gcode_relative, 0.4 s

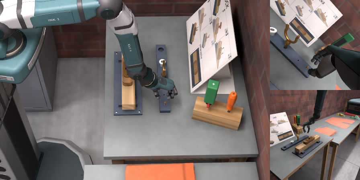R 584 148 82, 0 0 -100, 97 25 0, 24, tips 15 28 125, 24 67 126, 6 67 125. Camera 624 -888 1603, -9 56 -82, 99 15 0

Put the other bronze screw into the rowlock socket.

G91 G1 X6.5 Y1.4 Z-7.2 A-0.2 B0.3 C-0.2 S24.1
